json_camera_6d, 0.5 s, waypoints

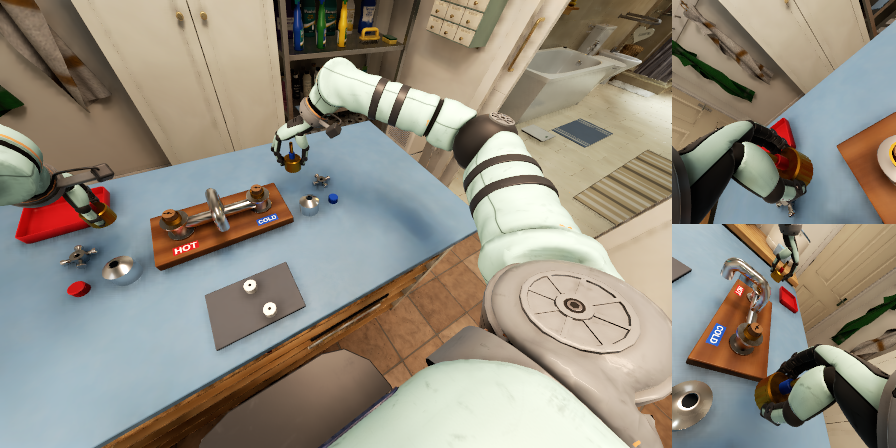R -110 -159 560, -8 61 79, -100 -5 -6, 35, tips 13 15 105, 20 62 106, 5 62 105. L -450 -21 419, -9 61 79, 70 60 -38, 35, tips 12 -15 104, 20 -62 106, 5 -62 106. Base. Camera 466, 8 -60 -79
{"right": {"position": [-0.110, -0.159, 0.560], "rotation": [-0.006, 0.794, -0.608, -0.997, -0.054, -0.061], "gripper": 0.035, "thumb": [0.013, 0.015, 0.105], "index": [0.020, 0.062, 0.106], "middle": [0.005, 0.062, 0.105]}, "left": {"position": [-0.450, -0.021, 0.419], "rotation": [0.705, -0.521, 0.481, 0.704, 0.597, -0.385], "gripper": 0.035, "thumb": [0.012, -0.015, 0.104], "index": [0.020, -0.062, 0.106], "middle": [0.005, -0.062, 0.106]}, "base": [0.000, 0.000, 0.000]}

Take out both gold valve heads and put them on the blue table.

{"right": {"position": [-0.111, -0.116, 0.628], "rotation": [-0.143, 0.781, -0.608, -0.986, -0.163, 0.022], "gripper": 0.020, "thumb": [0.014, 0.029, 0.102], "index": [0.020, 0.055, 0.104], "middle": [0.005, 0.055, 0.103]}, "left": {"position": [-0.466, 0.029, 0.481], "rotation": [0.804, -0.423, 0.418, 0.589, 0.668, -0.455], "gripper": 0.020, "thumb": [0.012, -0.030, 0.101], "index": [0.019, -0.054, 0.103], "middle": [0.005, -0.054, 0.104]}, "base": [0.000, 0.000, 0.000]}
